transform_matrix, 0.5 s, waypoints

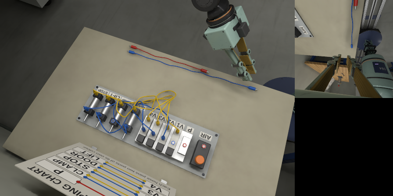R 506 338 154, -67 15 -73, -18 -98 -5, 27. Camera 647 814 839, 22 -31 -92, -90 -42 -8
matrix: 0.726 -0.176 -0.665 0.506 -0.097 -0.983 0.153 0.338 -0.681 -0.047 -0.731 0.154; gripper: 0.027

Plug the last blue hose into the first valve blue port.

matrix: 0.708 0.054 -0.704 0.452 0.040 -0.999 -0.036 0.311 -0.705 -0.003 -0.709 0.063
